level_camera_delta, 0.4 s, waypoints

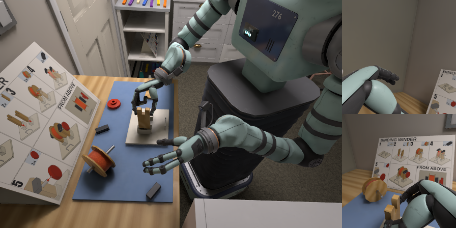R -70 431 388, -5 68 -73, -100 -4 2, 22, tips 12 15 104, 13 62 106, 5 38 53. L -23 379 213, -94 34 7, 23 43 87, 81, tips 13 10 103, 18 -89 104, 3 -89 105. Base. Camera 548, 3 75 66, 100 -4 0

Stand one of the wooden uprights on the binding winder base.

R500506500500500500485t501508499i501492499m500500500 L500500500500500500500 B500500500
